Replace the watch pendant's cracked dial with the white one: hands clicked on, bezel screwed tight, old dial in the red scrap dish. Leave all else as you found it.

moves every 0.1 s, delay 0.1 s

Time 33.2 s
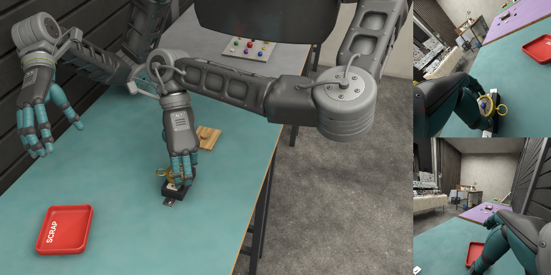C539 R432621402540584465478471407096t515488623i521606624m504606625r487607622e448645505 L485652410500600500473500596058t516490625i523417625m506417625r490459560e557597392

Lt499499500r500501506
L500499500500509500500t499502500i500498500m500498500r500500504e501482493
L500497500500525500500t499502500e510467484
L501497499500540500500r500500502
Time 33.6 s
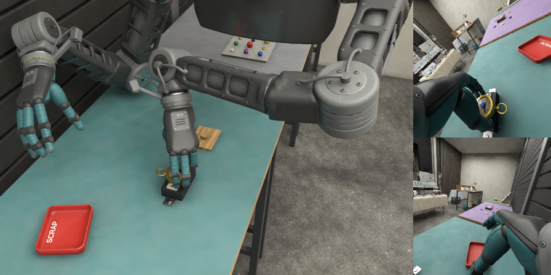C539 R432621402540584465478471407096t515488623i521606624m504606625r487607622e448645505 L484651410500600500498500600060t515491625i523416625m506416625r490459565e558590389

L502499500501550500500
L501500500501555500500
L500500500500557500500
L499499500500557500500e543475488
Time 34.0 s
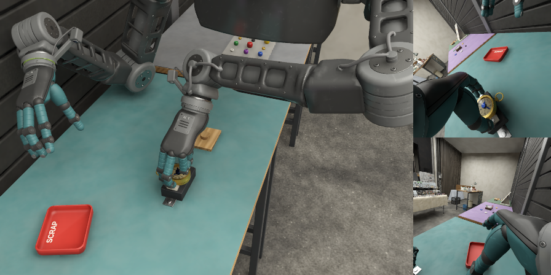C539 R432621402540584464478471407096t515488623i521606624m504606625r487607622e448645505 L485651410501600500564500577061t515491625i523416625m506415625r490460566e575579381

L500500500501557500500e536471492
L500500500501551501500
Re499500500 L500499499501542501500e510469499
L500500500501537500500
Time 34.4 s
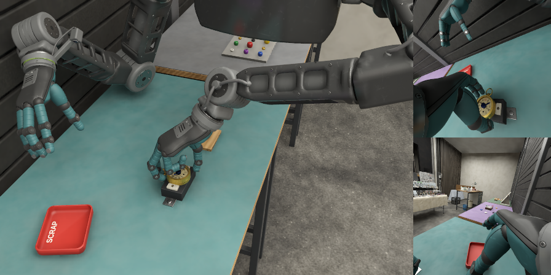C539 R432622402540584465478471407096t515488623i521606624m504606625r487607622e448645505 L485651411501600499599499511061t515491625i523416625m506415625r490460566e585566379

L499499500501533500500
L499499499501525501500
L498499498500519501500e487478505
L499500499500518500500e500506499
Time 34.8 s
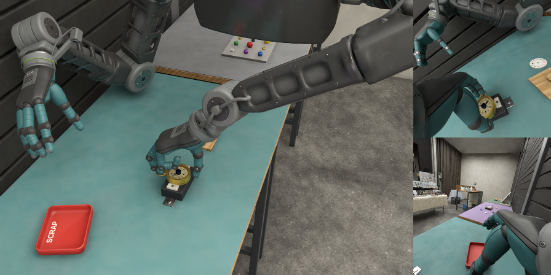C539 R432621402540584464478471407096t515488623i521606624m504606625r487607622e448645505 L485651411500600499596500472061t515491625i523416625m506415625r490460566e579552381

L499500500500518500500e513530494
L501501501501518500500e516541494
Re500500499 L501501501500519499500e512542497
L500500501500527500500e507553501
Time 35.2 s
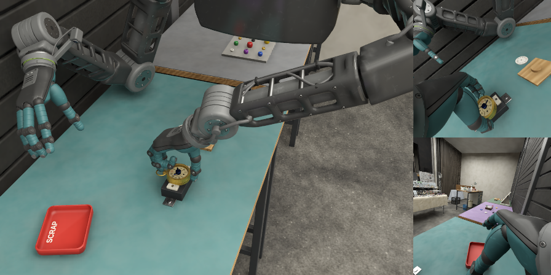C539 R432621402540584465479471407096t515488623i521606624m504606625r487607622e448645505 L485651411500600499582499442061t515491625i523416625m506415625r490460566e584567379

L500501500500536500500e498552504
L501502500500541500500
L500500500500548500500
L499499500500554500500
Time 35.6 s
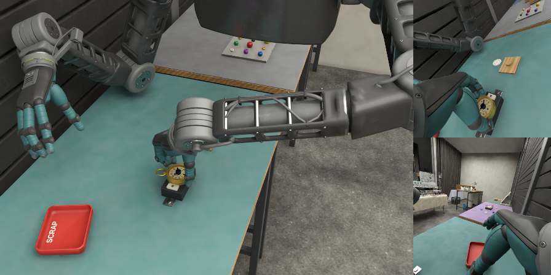C539 R432621402540584465478471407096t515488623i521606624m504606625r487607622e448645505 L485651411500600500538500408061t515491625i523416625m506415625r490460566e578584381

L499500500500557500500e447502514
L500500500499557500500t500499500
L500501500499557500500t501489499i500505500m500505500r500500499
L500503500499556499500t500499500i500501500m500501500r500501500e459511523
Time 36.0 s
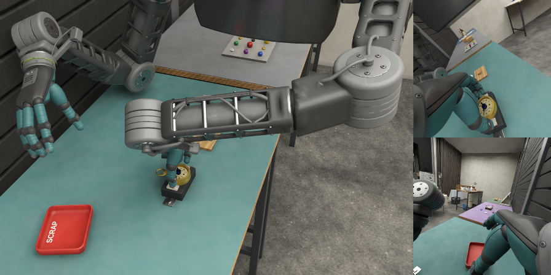C539 R432621402540584465478471407096t515488623i521606624m504606625r487607622e448645505 L485651411499600501456501410057t515488624i523417625m506416625r490460566e557585388

L500503499498550499500t501485498i500508499m500508499r500500498
L500503500499539500500t499501500i500506500m500507500r500500501
L500501499499522500500t500496500i500502500m500501500r500500501
Lt500478496i499508499m500507499r500500499
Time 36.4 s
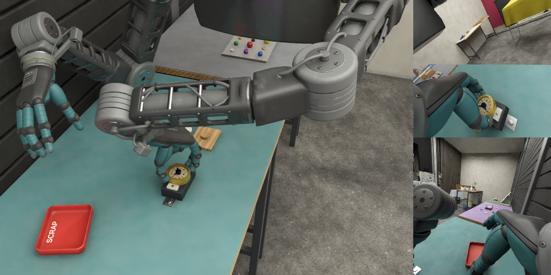C539 R432621402540584465479471407096t515488623i521606624m504606625r487607622e448645505 L485652411500600502415501448048t516485624i524422625m506423625r490460566e547587394

Lt503457486i498519496m499517495r500500497
L501501500499496500500t505449478i498524494m499522492
L501501501499482500500i498525494r500500497
L501500501499466500500t505448475i498529491m500527490r500500497
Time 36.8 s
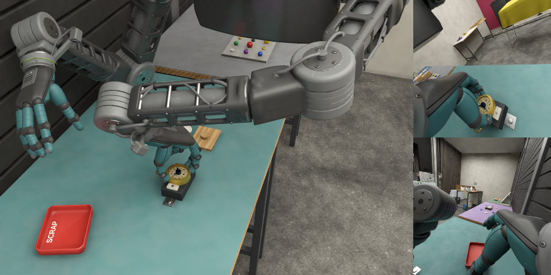C539 R432621402540584465478471407096t515488623i521606624m504606625r487607622e448645505 L484652410500600500420500440042t516481624i524424625m505424624r490460563e548588394

L502501501499453500500t505451477i497528492m500525491e530509485
L501501502500446500500t504456482i497524494m500522493r500500497
L501501501500443500500t505462487i496519496m500517495
L501501502500442500500t504470491i497515497m500513497r500499497e552509485
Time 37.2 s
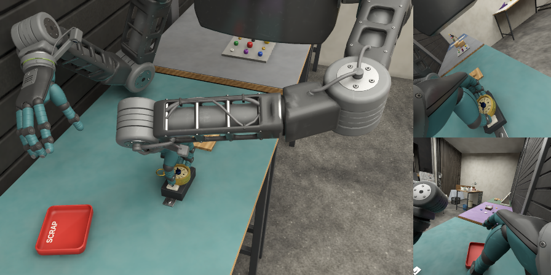C539 R432621402540584464479471407096t515488623i521606624m504606625r487607622e448645505 L485651410500600499483499401042t514482624i525424625m506424624r490460559e564592387

L500501502500442500500t504476494i498511498m500510498
L500501501500443501500t503479496i498509499m500508499r500499498e551502491
L500501501500448501500t503480497r500499499
L500501501501453501500t503476495i498511498m500510498r500499499e535493495
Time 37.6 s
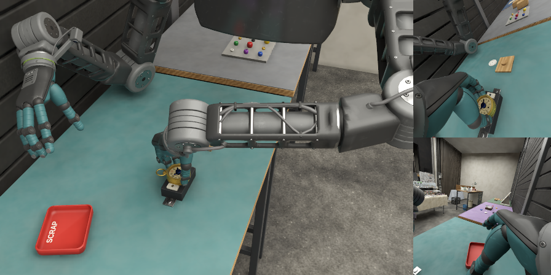C539 R432621402540584465478471407096t515488623i521606624m504606625r487607622e448645505 L485651410501600499568499426044t515483625i524425625m506424625r490458556e585593383

L500501501501457501500t504468491i498515497m500513496r500498499
L500501501500460500500t505464489i498516497m500514496e521497499
L500501501500462500500t505460487i498519496m500517495
L500501501500461500500t506459485i498520495m500518494e510512504
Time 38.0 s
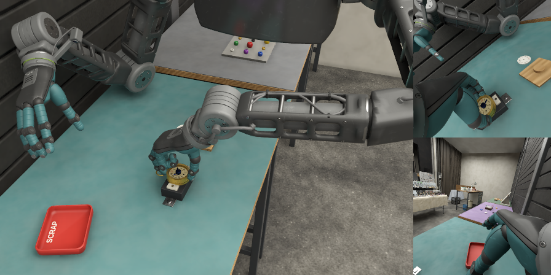C539 R432621402540584464479471407096t515488623i521606624m504606625r487607622e448645505 L485651410501600500596500471043t515482624i524425625m505424625r490456556e594592382

L500501501500460500500t506459486
L500501501499459500500t506463488i497518496m501516495
L500501501499454500500t506465490i497516497m501515496
L500501501499447499500t507469491i497513497m500513496
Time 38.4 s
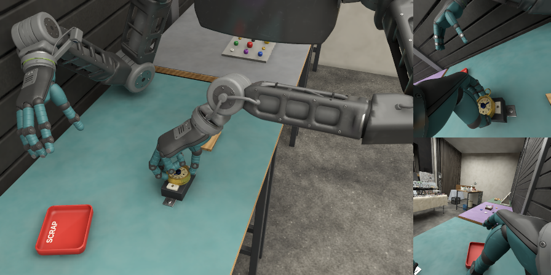C539 R432621402540584465478471407096t515488623i521606624m504606625r487607622e448645505 L485651410500600501591500542043t516482625i524424625m506424625r490456556e594601386

L499501501499444499500t505472493i498513497m500511497e464529516
L499501501499443500500t504475494i498512498m500510498
L500500501499450500500t504474494i498513498m501511498e459523520
L500500501499460500500t504472493m501512497
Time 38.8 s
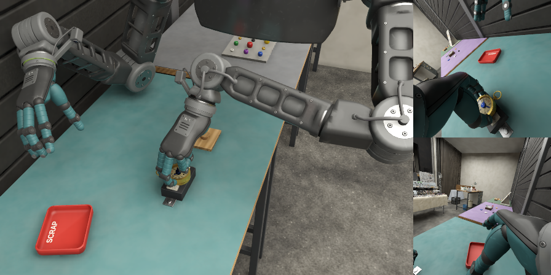C539 R432622402540584465478471407096t515488623i521606624m504606625r487607622e448645505 L485651410500600501542500591043t516482625i524424625m506424625r490456556e578613394

L499500501499467499500t504470492i498515497m500513496
L499500501500469499500t504468491i498516497m500514496e467487501
L499500501500469499500t503466490i497518496m500515496e463453482
L500500499500470499500t504465489i497519496m500517495e462441481
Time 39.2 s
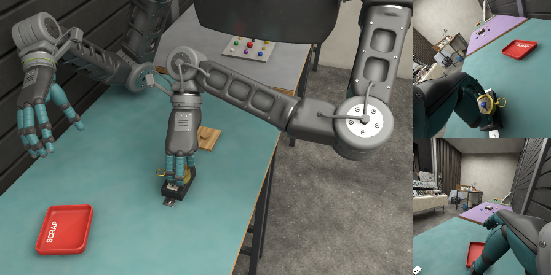C539 R432621402540584464478471407096t515488623i521606624m504606625r487607622e448645505 L485651411500600500495500600043t517482624i524423625m506424625r490456556e564607394

L500498499499476499500e470453490
L501494499500487499500t503465489e485472495
L501490499e495484496
L500489499e499488496
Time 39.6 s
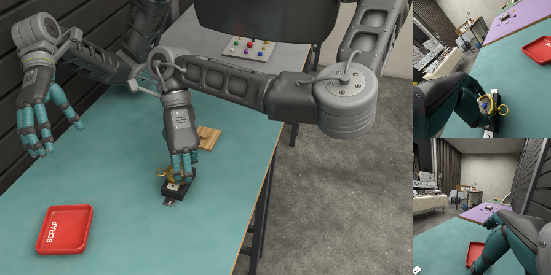C539 R432621402540584465478471407096t515488623i521606624m504606625r487607622e448645505 L485649410500600500473500596043t518482625i523424625m505424625r490456556e557593391

L499492500t502467490i498518496m501515496e498491498
L499496500
Lt501468490
hold
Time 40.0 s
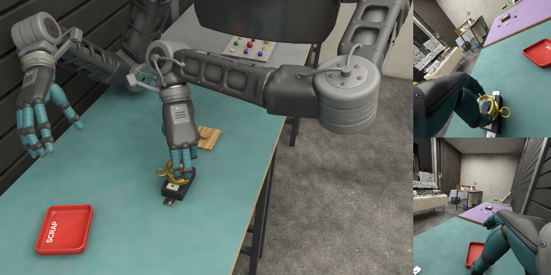C539 R432621402540584465478471407096t515488623i521606624m504606625r487607622e448645505 L485647410500600500473500596043t517482625i523424625m505424625r490456556e556591390

hold
hold
L509495502e503492496
L519491505t501469491i498517496m501515495e509485491
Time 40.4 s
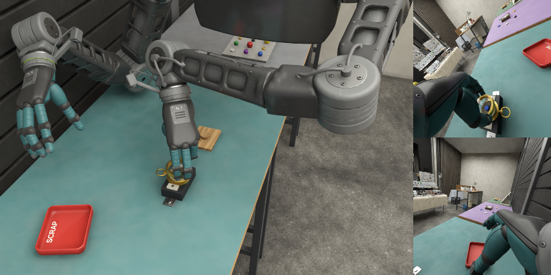C539 R432621403540584465478471407096t515488623i521606624m504606625r487607622e448645505 L486646411501600501473500596043t517482624i523424625m505424625r490456556e557590390

L532494508e517484488
L541502511e522488488
L539514511e518490491
L530524508e511495495
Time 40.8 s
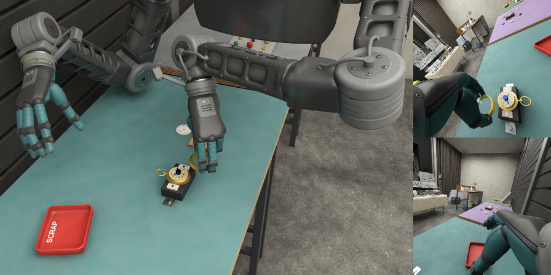C539 R432621402541584465478471407096t515488623i521606624m504606625r487607622e448645505 L502648415500600500473500596043t516482624i523424625m506424625r490456556e565584385

L517525504e506504499
L507521502500500500500e502508501
L502515501e499506502
L500510500
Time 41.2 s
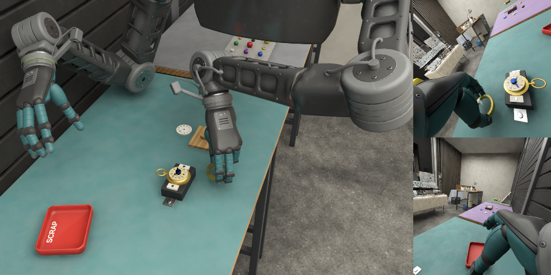C539 R432621402540584465478471407096t515488623i521606624m504606625r487607622e448645505 L506657416500600500473500596043t516482624i523424625m506424625r490456556e566586385

L499507500
L500506500t501476494i499512498m500511497
L500503500t500492499i500504499m500504499
Lt500501500i500499500m500499500
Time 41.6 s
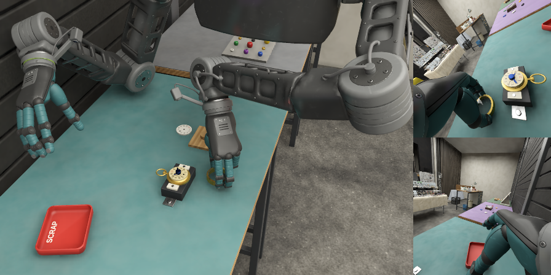C539 R432621402540584465478471407096t515488623i521606624m504606625r487607622e448645505 L506659416500600500473500596045t516483624i524423625m506423625r490456556e566587385

Lt500503500i499497500m500497500
L500501500t500505500i499495500m500495500
Lt500510500i500490500m500490500r500502504
Lt499510500i500489500m500490500r500503506
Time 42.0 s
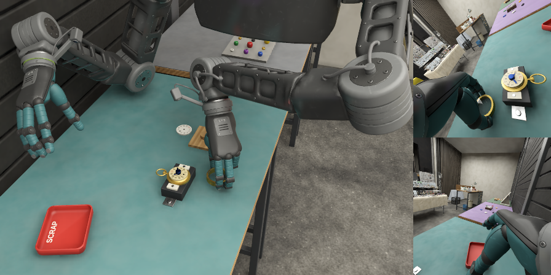C539 R432621402540584465478471407096t515488623i521606624m504606625r487607622e448645505 L506659416500600500473500596056t516488625i523417625m506418625r490457557e566587385

Li500491500m500491500r500503507
Lt500501500i500496500r500501506
Lt500497500i500503500m501496500r500500504
Li500505500m500503501r500500503
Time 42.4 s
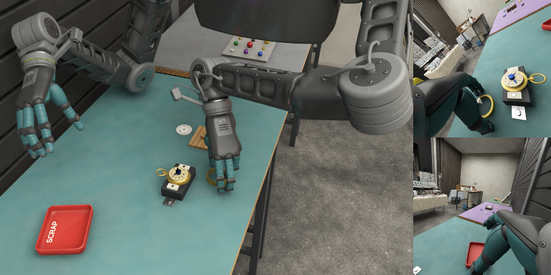C539 R432621402540584465478471407096t515488623i521606624m504606625r487607622e448645505 L506659416500600500473500596069t515494624i523410625m506410625r490460565e566587385

Li500505500m500505501
Lt501484499i500507500m500508500r500500499
L500499501t501477498i500510500m500511499r500500498
L500493501t500486499i500505500m500506499
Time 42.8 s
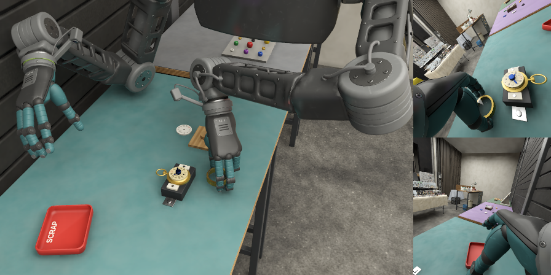C539 R432621402540584465478471407096t515488623i521606624m504606625r487607622e448645505 L506659416500600500473500596047t516480624i523419625m506418625r490460565e566587385

L500485500t499506500i500496500m500497500r500500501
L500477499t499516500i500493500m500493500
L499473499t500516500i500493500m500493500e501487497
L500478500t500510500e499484497
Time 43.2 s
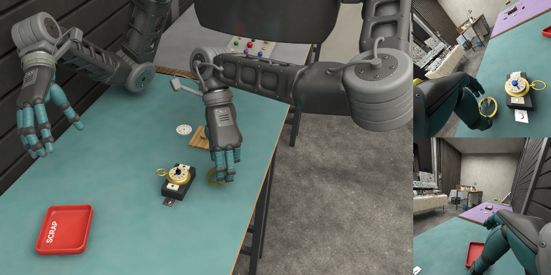C539 R432621402540584465478471407096t515488623i521606624m504606625r487607622e448645505 L506649416500600500473500596068t515494624i524412626m506411625r490460566e567583384

L500485500e499484497
L500492500e499492499
Le499497500
L500500501
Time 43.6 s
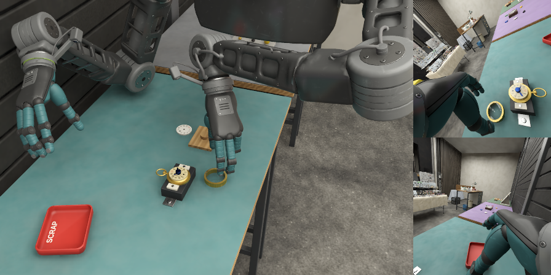C539 R432621402540584465478471407096t515488623i521606624m504606625r487607622e448645505 L506646416500600500473500596070t515496624i524411625m506411625r490460566e566579383

hold
hold
Lt500502500i499497500m500505499
Lt500507500i496492500m499525490
Lt500512500i493487499m499539473
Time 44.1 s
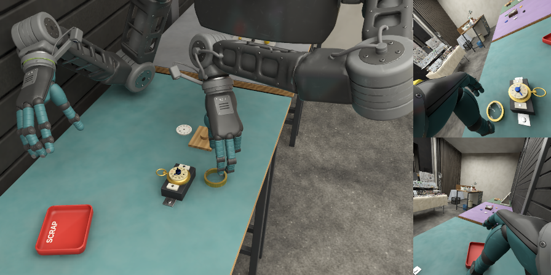C539 R432621402540584465478471407096t515488623i521606624m504606625r487607622e448645505 L506646416500600500473500596070t515499624i522407626m506421622r490460566e566579383

Lt500513499i493488498m500536459
Li496493498m502519467
Lt500504499m501506482
Lm500502493
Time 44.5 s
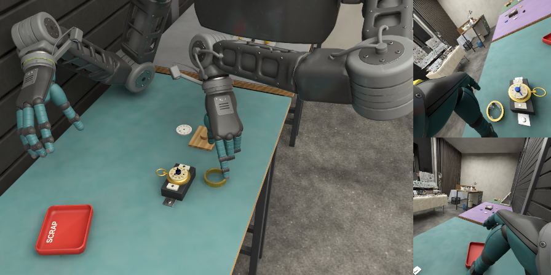C539 R432621402540584465478471407096t515488623i521606624m504606625r487607622e448645505 L506646416500600500473500596071t515511623i516395624m506456580r490460566e566579383

Lm500500494
hold
L500500500500501500500t500495501i499510502
L498500499500505500500t500489501i499519496
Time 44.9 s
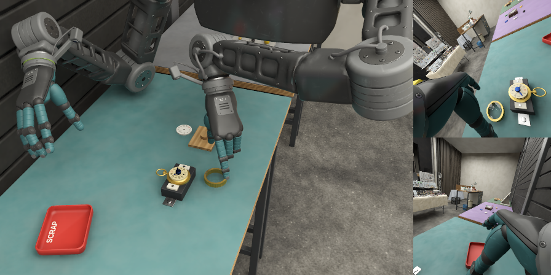C539 R432621402540584465478471407096t515488623i521606624m504606625r487607622e448645505 L506646416500600500474500596069t515511623i515397624m506456574r490460566e566579383

L496500499500510500500t500487501
L494500498500516500500t500489498i501514485
L493500498500521500500t500490492i501511487
L492500498500525500500t501487484i502510491
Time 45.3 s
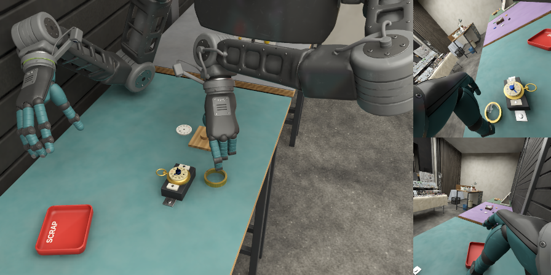C539 R432621402540584465478471407096t515488623i521606624m504606625r487607622e448645505 L503646415500600500501500600037t515492619i516423609m506456574r490460566e568575382

L490499498500529500500t501490485i501510497e512480495
L490500497500530500500t501489490i501507499e514478496
L490500497501530501500t501490496i501506499e519481495
L490499498501530501500t501490499i501505500e520484496
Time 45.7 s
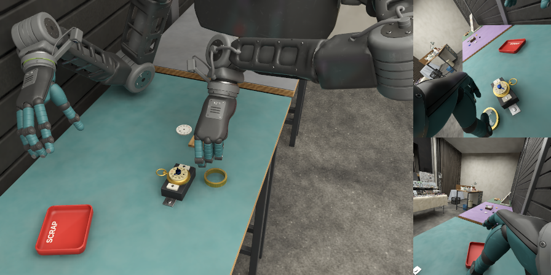C539 R432621402540584464479471407096t515488623i521606624m504606625r487607622e448645505 L499646414500600500540500592021t517479607i517431608m506456574r490460566e574567381

L490500497500531500500t500498499i501503499e521485496
L490500497500531500500t501492497i502511495m500500498r500500498e519486498
L490500497500530500500t500499500i500501500m501500500r500500501e517488499
L490500498501530500500t500498501m500500501r500500501e517488499
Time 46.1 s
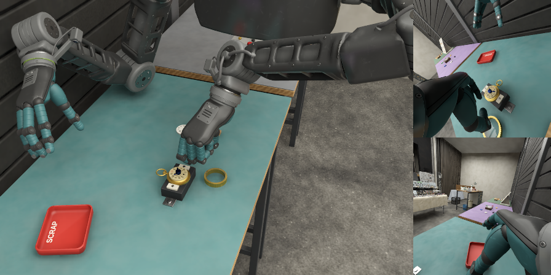C539 R432621402540584465478471407096t515488623i521606624m504606625r487607622e448645505 L495646413501600499580500560010t517472606i518438606m507456573r490460566e581561380

L489500498501531501500t500499500i500500501m500500501r500500501e514486500
L489499497500531501500t501488496i502511495m500500497r500500497e509483501
L490500497500530500500t500499500i499499500m500500501r501500500e501480503
L490500497501530500500m500500501r500500501e492475506
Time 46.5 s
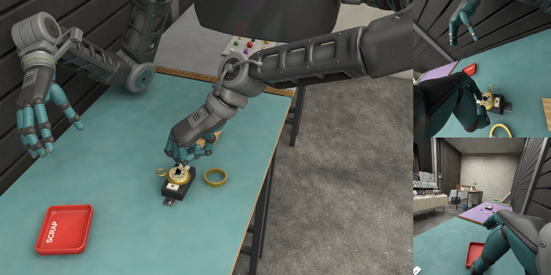C539 R432622402540584465478471407096t515488623i521606624m504606625r487607622e448645505 L490646412501600499598500518004t517467605i518440606m506456574r491460565e584553380

L490500498501530500500e482467510
L491499498501527500500e476464513
L492499499501523500500i500499501e465460521
L492500499500520501500
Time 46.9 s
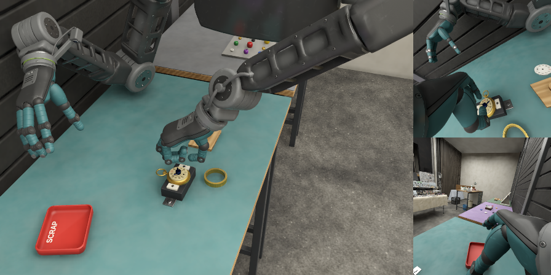C539 R432621402540584464478471407096t515488623i521606624m504606625r487607622e448645505 L487646412501600500598499483010t517471606i518435607m506456574r490460566e574538386

L492504498500517501500e440456544
L494507497500514501500e456480532
L499510500500509500500e480500511
L500508500e496507498
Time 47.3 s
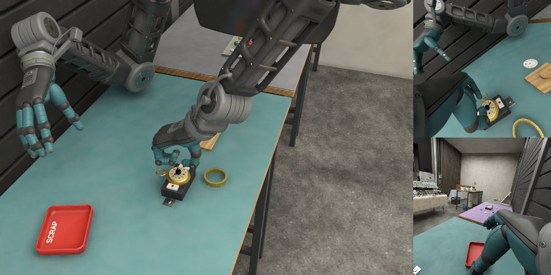C539 R432621402540584465478471407096t515488623i521606624m504606625r487607622e448645505 L484650411500600499593500462010t517471606i518435608m506456574r490460566e556527399

L500505501e501505496
L500502501501500500500e501502498
Le500500499
hold
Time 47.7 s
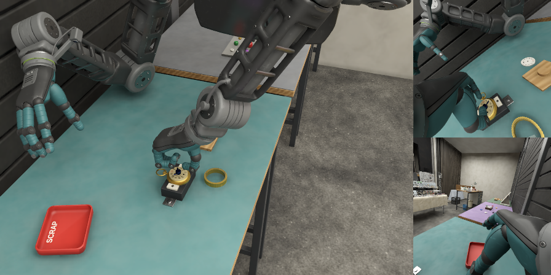C539 R432621402540584465479471407096t515488623i521606624m504606625r487607622e448645505 L484650411500600500593500462010t517471606i518435608m506456574r490460566e555528398

hold
hold
hold
L500505500500498500500e506509492
L500510500500497500500e511517485
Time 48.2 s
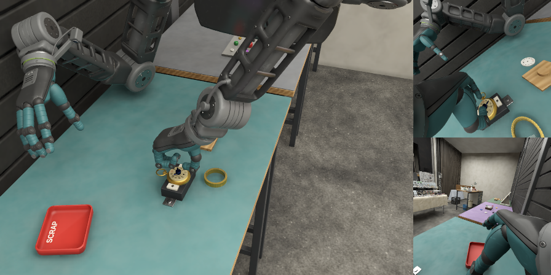C539 R432621402540584465478471407096t515488623i521606624m504606625r487607622e448645505 L484651411500600500593500463010t517471606i518435608m506456574r490460566e556530397

L501511501e509517486
L500509500500499500500e506513490
Le503508495
hold
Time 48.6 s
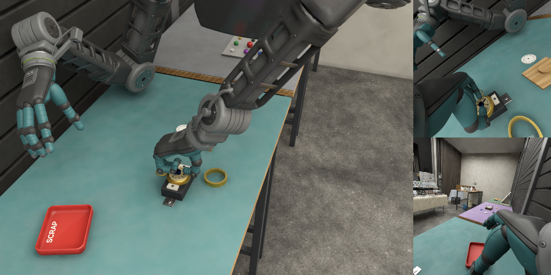C539 R432621402540584465479471407096t515488623i521606624m504606625r487607622e448645505 L484655411500600500594500465010t517471606i518436607m506456574r490460566e559535393

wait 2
L500501501i499499501
Lt500496501i500504501
hold
Lt500496500i500505500
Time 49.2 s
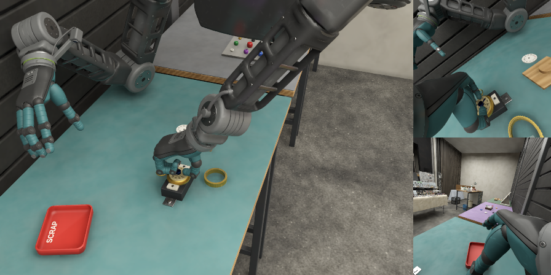C539 R432621402540584465478471407096t515488623i521606624m504606625r487607622e448645505 L484655411500600500594501465007t517469607i518437608m506456574r490460566e559535393

Li500505500
Lt500502500i500505500
Lt500503500i500504501
Lt501498499i501503499
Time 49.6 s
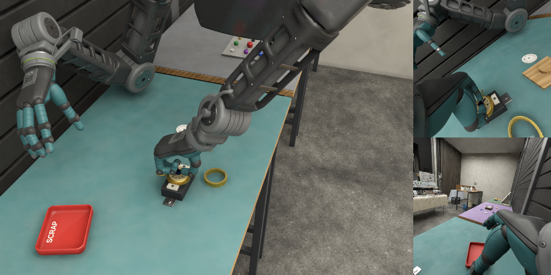C539 R432621402540584465478471407096t515488623i521606624m504606625r487607622e448645505 L484655411500600500594501465003t517468606i518443608m506456574r490460566e559535393

Lt502485492i503512492m500500498r500500498
Lt503475485i505520484m500500497r500500497
Lt504473481i506524480m500500497r500500497
L501501500t504473481i507525479m500500497r500500497
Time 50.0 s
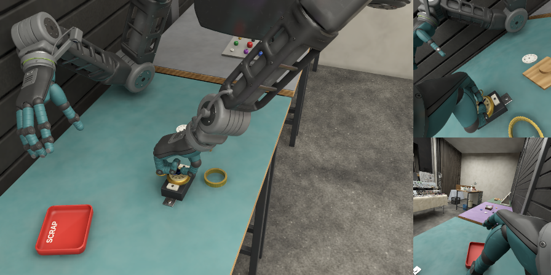C539 R432621402540584465478471407096t515488623i521606624m504606625r487607622e448645505 L484655411500600500594501465001t518466606i519443608m506456571r490460563e559535393

L501498500t504472480i507526479m500500497r500500497
L501495500m500500497r500500497
L500492500i507527477m500500497r500500497
L500489500e501490504
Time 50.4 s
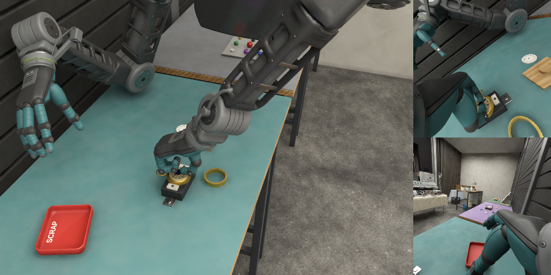C539 R432621403540584465478471407096t515488623i521606624m504606625r487607622e448645505 L484654411500600500594500465000t517464608i518442609m507456568r490460560e559534394

L500488500t504474478i507527475m500500497r500499497e502489504
L500492500e501492504
L500496500m500500497e500496503
L500498500m500499498r500499499e500498501
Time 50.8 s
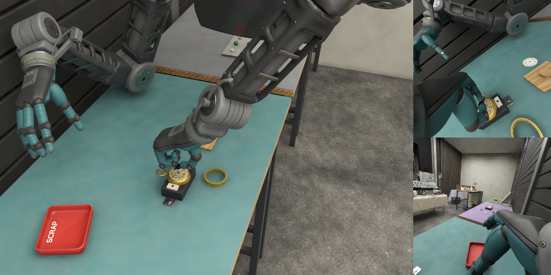C539 R432622402540584465478471407096t515488623i521606624m504606625r487607622e448645505 L484650411500600500594500465000t519464607i518442609m507456565r490459557e560530395

Le500499500
hold
hold
L506495494t501476481i506526478r500499499
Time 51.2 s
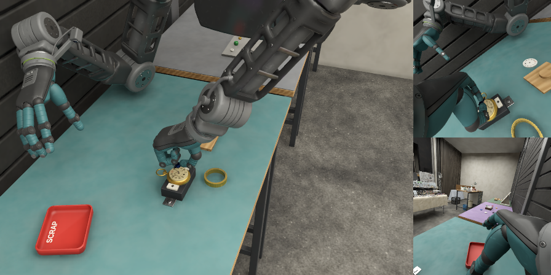C539 R432621402540584465478471407096t515488623i521606624m504606625r487607622e448645505 L484649411500600500594500465000t520464607i518442609m507455563r490458556e560530395

L513491488t500479484i505523481e512490501
L520494482t500481486i505522483e518493497
L524499478t500482487i504520485e524499491
L526503477500500499500t500484488i504518486e532509484
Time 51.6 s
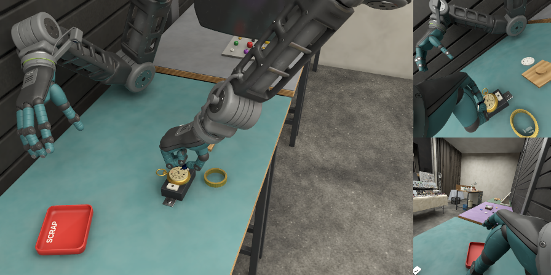C539 R432621402540584465478471407096t515488623i521606624m504606625r487607622e448645505 L491647405499600500594501465000t519464607i519443609m507455563r490457555e567527394

L527510476t500484489i504518487e537518480
L525517477t500485490i504517488e533524481
L518524484e522526484
L511526491
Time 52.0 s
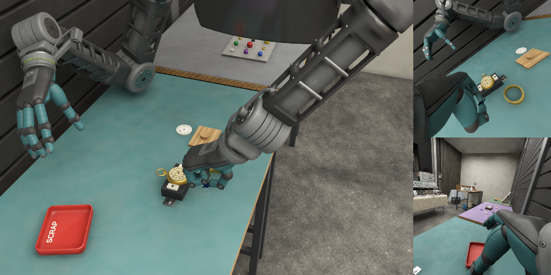C539 R432621402540584465478471407096t515488623i521606624m504606625r487607622e448645505 L501652395500600500594500466001t518465607i518443608m507455563r490457555e581537385

L505523496t501485491
L502518498
L500512499i504516489
L500507500
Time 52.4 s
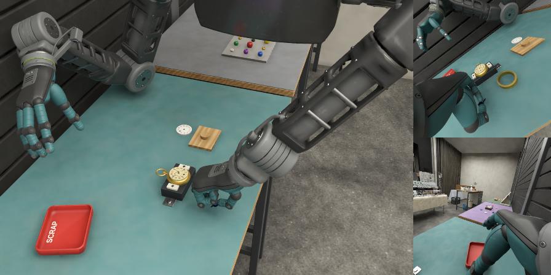C539 R432621402540584465478471407096t515488623i521606624m504606625r487607622e448645505 L504661393500600500594500466001t518465607i518443608m507455563r490457555e581544383

L500505500
L500505500t500490495i502511493
Lt500498499i501503499
Lt500502500i500499500
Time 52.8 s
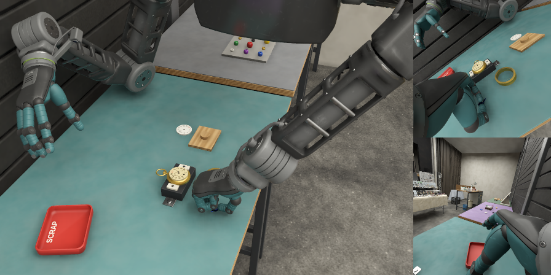C539 R432621402540584465478471407096t515488623i521606624m504606625r487607622e448645505 L504664393500600500594500466001t517466607i518443608m507455563r490457555e581546382

Lt500504500i499496500
Lt500506500i499491500m500500501r500501501
Lt500507501i499490500m500501505r500501505
Lt500502500i499491499m500502507r500501505
